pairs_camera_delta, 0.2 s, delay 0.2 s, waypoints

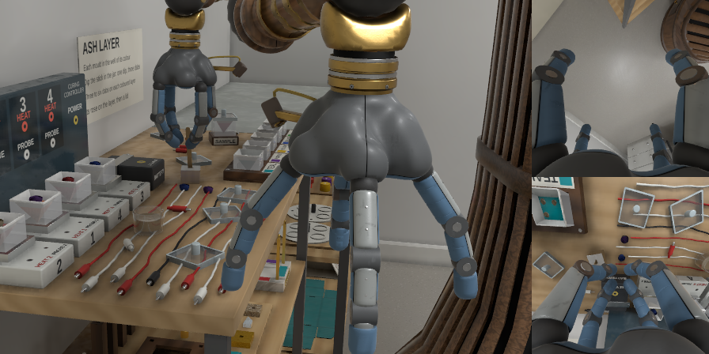R -164 -79 1312, -4 96 28, -78 15 -61, 24, tips 0 -22 179, 23 0 179, 0 22 179, -22 0 179. L 79 96 618, -3 96 27, 2 -27 96, 195, tips 0 110 179, 110 0 179, 0 -110 179, -110 0 179. Camera 399, 3 -96 -27

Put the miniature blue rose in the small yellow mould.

R: position x=-2 y=+48 z=+13 rotation rx=+0.2 ry=+4.0 rz=+1.3 grip=+1 thumb thumb_x=+0 thumb_y=+0 thumb_z=+0 index index_x=+0 index_y=+0 index_z=+0 middle middle_x=+0 middle_y=+0 middle_z=+0 ring ring_x=+0 ring_y=+0 ring_z=+0 | L: position x=+0 y=-1 z=+1
